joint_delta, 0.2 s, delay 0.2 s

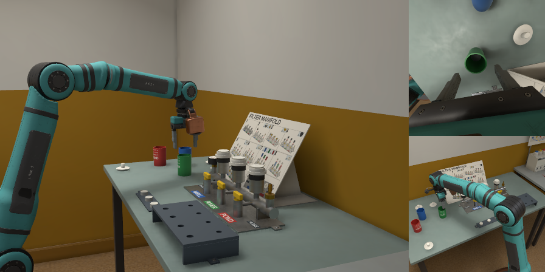R joints -28 13 87 -1 80 111, 706 342 125, 0 -1 -100, 99 13 0, 78. Camera 380 -1315 439, 24 96 -16, 97 -24 0

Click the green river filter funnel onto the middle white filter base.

R494503507503489506500
